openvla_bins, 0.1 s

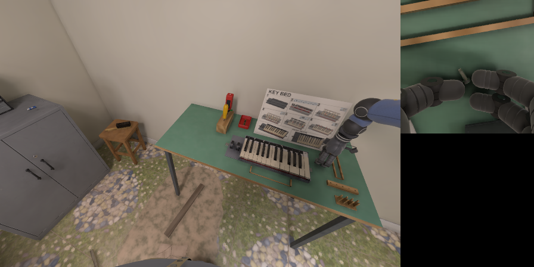R 685 156 854, -4 72 69, -60 53 -59, 6, tips 0 -14 157, 15 15 159, -15 14 159. Base. Camera 707, -1 -73 -69

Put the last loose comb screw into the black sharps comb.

128 128 128 128 127 128 5 128 130 127 128 127 127 128 126 127 128 128 128
